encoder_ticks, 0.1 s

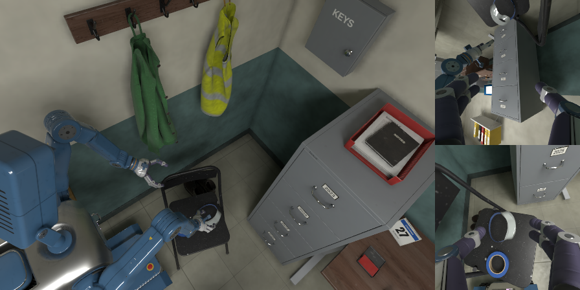R joints 107 -12 94 3 26 104, 643 -146 759, 61 5 -79, -6 -99 -11, 74, tips 0 -46 145, 12 45 147, -12 45 147. L joints 152 15 135 -55 37 -89, 532 124 1029, 62 -56 -55, 70 71 5, 96, tips 0 57 145, 12 -56 147, -12 -56 147. Torso joints 731. Camera 337 -411 2255, 38 36 -85, 79 -60 9
3264,1916,3114,2087,2341,3230,74,0,-46,145,12,45,147,-12,45,147,3778,2220,3588,1421,2473,1041,96,0,57,145,12,-56,147,-12,-56,147,731

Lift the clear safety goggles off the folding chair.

3265,1917,3113,2087,2340,3230,74,0,-47,146,12,45,147,-12,45,147,3778,2220,3586,1418,2472,1044,96,0,57,145,12,-56,146,-12,-56,146,706
